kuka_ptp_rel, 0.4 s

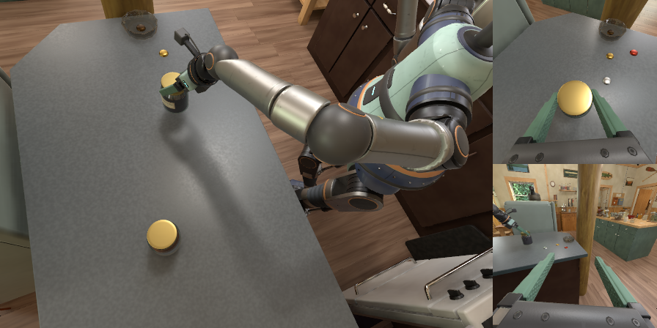R joints -13 24 57 141 -91 74 -18, 366 -334 1149, 89 43 -18, 42 -91 -9, 80. L joints -62 145 44 83 -86 33 38, 649 235 1041, 61 -13 -78, -20 -98 1, 63. Torso joints 393. Camera 373 647 1633, 1 -44 -90, -91 -38 17

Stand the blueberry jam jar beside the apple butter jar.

L: PTP_REL {A1 4.13, A2 -5.12, A3 -3.30, A4 6.68, A5 -3.67, A6 -0.50, A7 2.94}
L: GRIP(52.6)
